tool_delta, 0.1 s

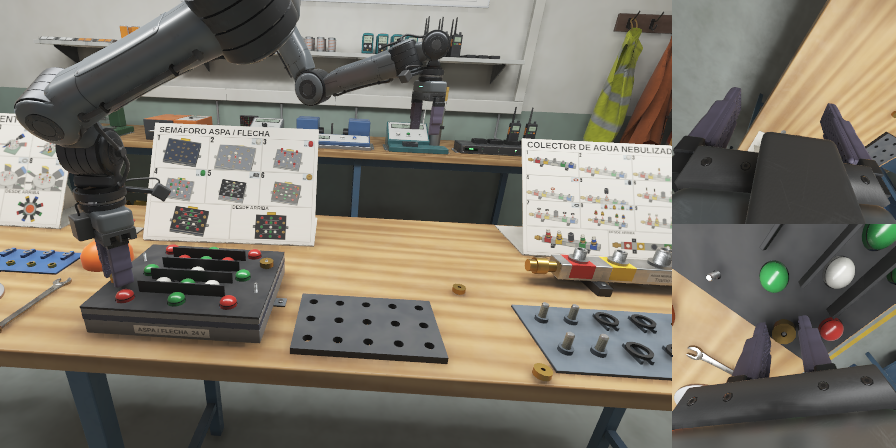R -358 328 542, 0 100 0, 76 0 -65, 34. L 255 129 1056, 0 100 0, 31 0 -95, 94. Base. Camera 399, 2 38 93, 100 -4 0

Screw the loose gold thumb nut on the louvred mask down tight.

R500500500500500495500 L500500500 B500500500
